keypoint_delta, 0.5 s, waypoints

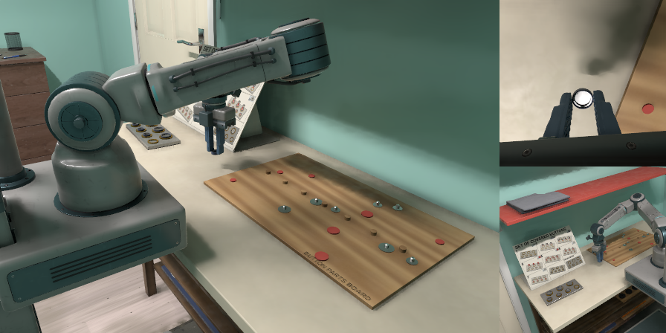R -89 424 1017, 1 100 0, 82 -1 -57, 24. Base. Camera 484, 1 43 90, 100 -2 0

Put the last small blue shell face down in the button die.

R336500622498500491499501512 B500500500
